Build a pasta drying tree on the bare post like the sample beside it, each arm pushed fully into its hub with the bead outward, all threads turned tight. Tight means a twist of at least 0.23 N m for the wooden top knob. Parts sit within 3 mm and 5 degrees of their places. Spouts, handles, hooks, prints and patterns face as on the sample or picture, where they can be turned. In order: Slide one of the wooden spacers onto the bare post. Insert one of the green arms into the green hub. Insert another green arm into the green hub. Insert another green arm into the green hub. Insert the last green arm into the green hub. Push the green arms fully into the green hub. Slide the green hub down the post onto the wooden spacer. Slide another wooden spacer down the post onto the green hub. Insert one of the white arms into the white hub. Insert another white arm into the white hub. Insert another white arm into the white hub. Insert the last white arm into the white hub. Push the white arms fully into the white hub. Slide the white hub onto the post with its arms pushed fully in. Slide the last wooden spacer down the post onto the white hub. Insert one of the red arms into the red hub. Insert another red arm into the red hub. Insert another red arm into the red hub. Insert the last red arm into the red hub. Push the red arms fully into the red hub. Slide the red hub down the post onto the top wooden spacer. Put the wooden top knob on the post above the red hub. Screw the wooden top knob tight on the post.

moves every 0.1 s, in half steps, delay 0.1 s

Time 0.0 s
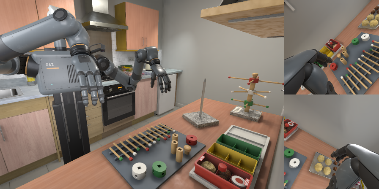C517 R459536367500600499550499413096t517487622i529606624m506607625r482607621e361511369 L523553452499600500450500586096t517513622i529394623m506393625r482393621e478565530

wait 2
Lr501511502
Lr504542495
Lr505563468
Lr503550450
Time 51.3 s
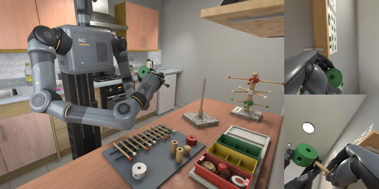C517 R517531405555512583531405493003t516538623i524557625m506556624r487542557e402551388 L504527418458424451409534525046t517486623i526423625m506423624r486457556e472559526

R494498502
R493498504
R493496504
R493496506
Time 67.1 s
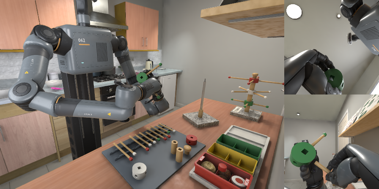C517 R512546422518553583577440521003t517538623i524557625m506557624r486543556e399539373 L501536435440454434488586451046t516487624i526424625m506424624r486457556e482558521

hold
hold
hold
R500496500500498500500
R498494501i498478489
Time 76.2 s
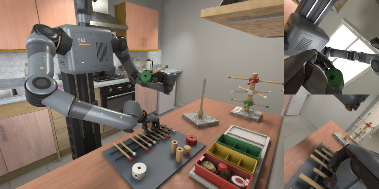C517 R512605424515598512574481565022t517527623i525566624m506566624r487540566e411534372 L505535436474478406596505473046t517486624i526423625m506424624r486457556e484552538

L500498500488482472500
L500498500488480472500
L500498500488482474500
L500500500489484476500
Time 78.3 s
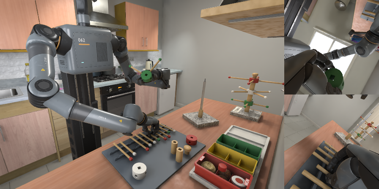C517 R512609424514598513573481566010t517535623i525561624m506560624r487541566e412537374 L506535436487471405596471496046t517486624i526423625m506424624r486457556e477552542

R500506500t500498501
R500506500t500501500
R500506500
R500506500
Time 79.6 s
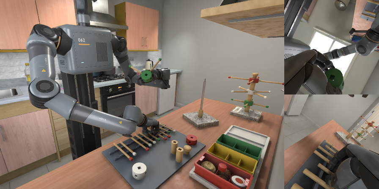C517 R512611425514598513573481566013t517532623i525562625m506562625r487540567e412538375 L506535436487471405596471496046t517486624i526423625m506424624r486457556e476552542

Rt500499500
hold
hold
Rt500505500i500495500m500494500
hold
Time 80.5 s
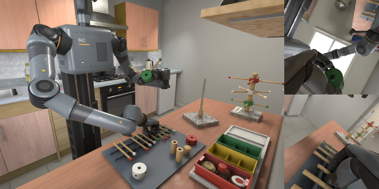C517 R512610425514598513573481566007t517534624i524557625m506557625r487540567e412537375 L506535436487471405596471496046t517486624i526423625m506424624r486457556e476552542

Rt506539479i498481491m500481490
Rr500500497 Lt504458487i499522495m499521493
Ri498480491m500481489r500500497
Rr500500497
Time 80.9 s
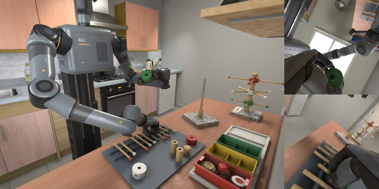C517 R512610425514598513573481566003t517537623i524557624m506556625r487540563e412537375 L506535436487471405596471496046t517486624i526423625m506424624r486457556e476552542

Rr500500497
hold
Rr500501497
R500496500
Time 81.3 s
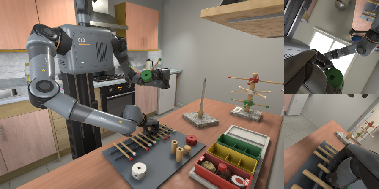C517 R512610425514598513573481566003t517537623i524557625m506556625r487541560e412537375 L506535436487471405596471496046t516486624i526423625m506424624r486457556e477552542

R500490500
R500478500502500499500r500501498
R498466501504500499500
R499458498511500495500
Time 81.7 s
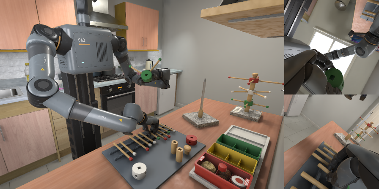C517 R512606425515598514573480566003t517537623i524557625m506556625r487542557e411536373 L506535436487471405596471496046t516486624i526423625m506424624r486457556e476552542

R501452496524500489500
R504446493531498485500
R507438488533500484500
R511430487535500484500
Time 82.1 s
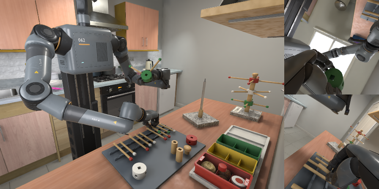C517 R513595424522593530570463561003t517537623i524557625m506556625r486542556e405539374 L506535436487471405596471496046t516486624i526423625m506424624r486457556e476552542

R513424486534500482500
R515418487534500482500
R515416487535498484500
R515416487533498484500
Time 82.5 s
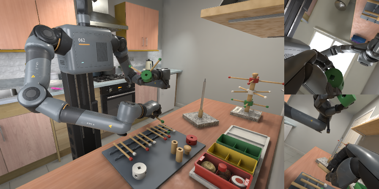C517 R517576421534576555563438547003t517537623i524557625m506556625r486542556e401544379 L506535436487471405596471496046t516486624i526423625m506424624r486457556e477552542

R518414489533500484500
R516416491535500484500
R515420494535500484500
R513426494533500484500
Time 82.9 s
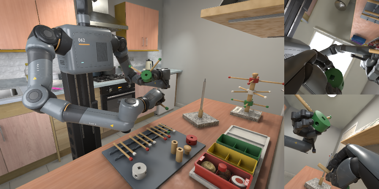C517 R520557420542556572554421529003t517537623i524557625m506556625r486542556e403547382 L506535436487471405596471496046t516486624i526423625m506424624r486457556e477552542

R512432499532500482500
R509442502535500484500
R504452507535500484500
R501464512533500484500
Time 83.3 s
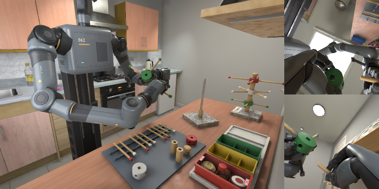C517 R522544420546534582545412511003t517537623i524557625m506556625r486542556e405549387 L506535436487471405596471496046t516486624i526423625m506424624r486457556e476552542

R497476518531500485500
R495490518525498486500
R494498514518500491500e503510524
R496500509511500495500e498504509
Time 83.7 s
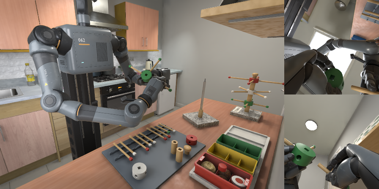C517 R522539423548511587536407492003t517537623i524557625m506556625r486542556e407553396 L506535436487471405596471496046t516486624i526423625m506424624r486457556e476552542

hold
hold
hold
R498498501497500497500
R495496504494500493500
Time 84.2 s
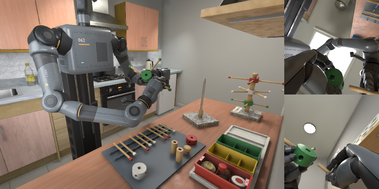C517 R521539424548507587534407489003t517537623i524557625m506556625r486542556e407554397 L506535436487471405596471496046t516486624i526423625m506424624r486457556e476552542

R493494504493500492500
R489492505495500489500
R490494503496500493500
R495496504i498479490r500501500
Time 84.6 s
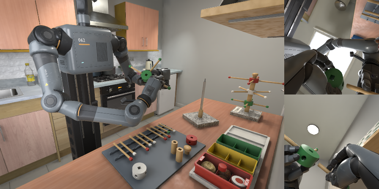C517 R519537425549508587527404493003t517537623i524557625m506556625r486542556e407554397 L506535436487471405596471496046t516486624i526423625m506424624r486457556e477552542

Lt506458487i499522495m499521493
R498500501
hold
hold
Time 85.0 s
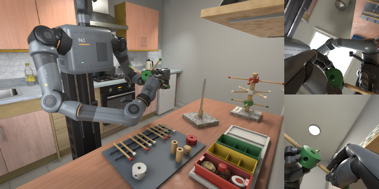C517 R519537425549508587527404494003t517537623i524557625m506556625r486543556e406554397 L506535436487471405596471496046t517486624i526423625m506424624r486457556e477552542

R498498501
R496498501
R495498504
R493498504502498501500
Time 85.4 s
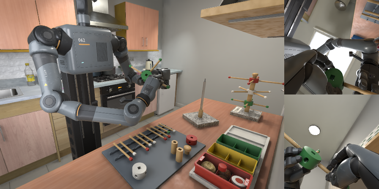C517 R519537425549508587527404494003t517537623i524557625m506556625r486543556e406554397 L506535436487471405596471496046t518486624i526423625m506424624r486457556e476552542

R493498504
R493498504500500500500
R492496507
R492496507
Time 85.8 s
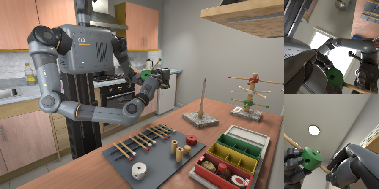C517 R517536426549508587528404493003t516537623i524557625m506556625r486543556e404555397 L506534436487471405596471495046t517486624i526423625m506424624r486457556e476552542

hold
R493498504
hold
hold
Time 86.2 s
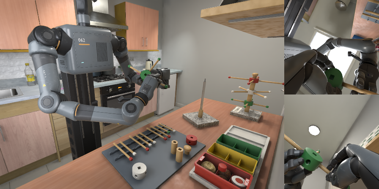C517 R517536426549508587528404493003t516537623i524557625m506556625r486543556e403555397 L505534437486470405596471495046t517485624i526423625m506423624r486457556e476552542

hold
R493498506
R493496506499498498500
R495494506498492492500
R498494507496486485500
R500494508495484483500
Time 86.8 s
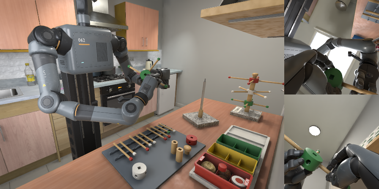C517 R516536427548508588526404494003t516537623i524557625m506556625r486543556e404554397 L505534437486470405596471495046t516485623i526423625m506423625r486457556e476552543

R500494506496488487500
R495498506500498500500
R488500503504510513500
R484502503506516519500
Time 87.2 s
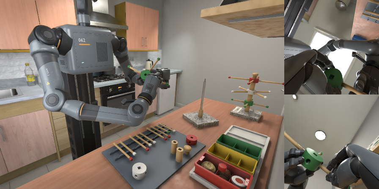C517 R517536427544507590522403497003t516537623i524557625m506556625r486543556e406554396 L506535437486470405596471495046t516485623i526422625m506422625r486457556e476552543

R484504503506518521500
R486504502506516519500
R490502503504510513500
R495498504500500500500
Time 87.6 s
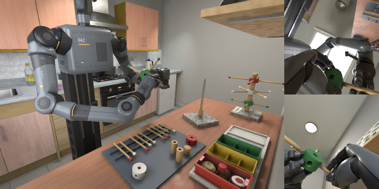C517 R515537426554510584535407489003t516537623i524557625m506556625r486543556e397557399 L505534437486470405596471495046t517485623i526422625m506423625r486457556e476552543

R499496504497490488500
R504494505496484480500
R504492505496482480500
R502494506497490490500 Li499523494m499523492
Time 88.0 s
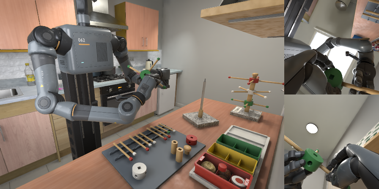C517 R516536427550508586529405492003t516537623i524557625m506555624r486543556e401555398 L505534437486470405596471495046t516485623i526422625m506422625r486457556e476552542

R499498502500498500500
R498502501501502502500
R501502498501502502500
Rt507536480i498478489m500482490
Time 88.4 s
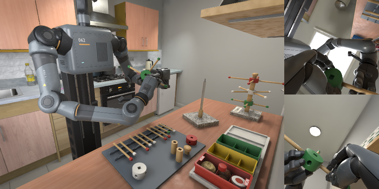C517 R516536427548508587527404494003t516537623i524557625m506556624r486543556e404554397 L506534437487471405596471496046t516485623i526423625m506423625r486457556e476552542

hold
hold
hold
Rt505528487i499483493m500486493
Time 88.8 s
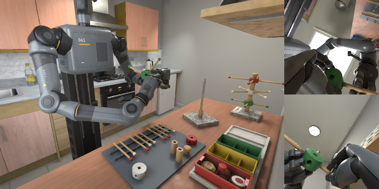C517 R517536426548508587528404493002t517537623i524557625m506556624r486543556e404554397 L506535436487471405596471496046t517485623i526423625m506423625r486457556e476552542

Rt502510497i500494498m500495498
R500500500t500499500i500501500m500501500
Rt500499500i500501500m500501500
Rt500499500i500502500m500502500
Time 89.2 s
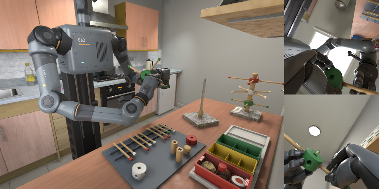C517 R517536426548508587528404493005t517535623i524558625m506556625r486543556e404554397 L506534436487471405596471496046t517485623i526423625m506423625r486457556e476552542

Rt500499500i500502500m500502500
Rt500496500i501505500m500506500r500499502
Rt500492500i501507500m500508500r500499505
Rt500494500r500499505
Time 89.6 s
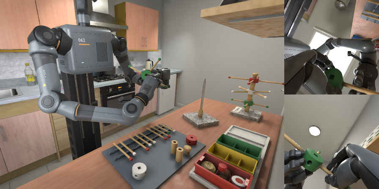C517 R517536427548508587528404493011t517533624i525561625m506560625r486543557e404554397 L506535436487471405596471496046t517485623i526423625m506423624r486457556e476552542

Rt500497500i500503500r500499505
Rr500499505
Rr500499504
Rr500499503
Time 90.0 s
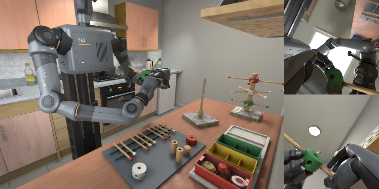C517 R517536427548508587528404493022t517527624i525566625m506566625r487541564e404554397 L506535436487471405596471496046t518485623i526423625m506423624r486457556e477552542

hold
R499500498
R496500495
R492498488
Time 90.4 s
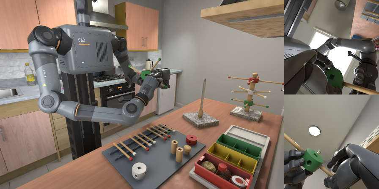C517 R517536426548508587528404493023t517527624i525566625m506566625r487540566e404554397 L506535436487471405596471496046t518485623i526423625m506423624r486457556e477552542

R486496475499500502500
R480496466495502504500
R480504466484502509500 L500500500501498496500
R483516471473502516500 L498498501499494490500t503459488i499523495m499522493
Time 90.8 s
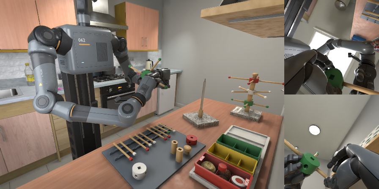C517 R513537420549515586531405499023t517527624i525566625m506566625r487540566e399553392 L506535436487471405595470496046t518485623i526423625m506423624r486457556e476552543

R491530482470504519500 L499498502499488482500i499523495m499522493
R498546494468504520500 L502498506499484475500t504459487i499522494m499522492
R506560507468504520500 L505496509498484471500i499522494m499522492
R513570515468502518500 L505496511497484470500i499522495m499522492
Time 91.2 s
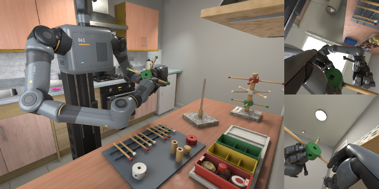C517 R512547418547541578545413519023t517527624i525566625m506566625r487540566e395549383 L506534437492472404589454506046t516486623i526423624m506423624r486457556e473551546

R519580522468502518500 L508496512499484467500
R524586526468504520500 L508496512499484467500
R526586534468504520500 L508498512497484468500
R530588539468502520500 L508498512497484468500
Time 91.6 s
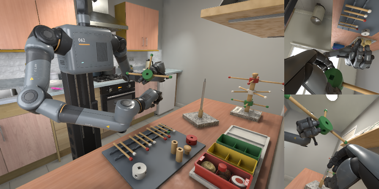C517 R517566423541564565556426537023t517527624i525566625m506566625r487540566e400546380 L508534440496472404574434517046t516486623i526423625m506423624r486457556e468549550

R531588543466502518500 L507500510497486468500
R534586544466502518500 L507502510496486466500
R534582544468502518500 L507502508494486466500
R533576542468504518500 L508502506494486466500
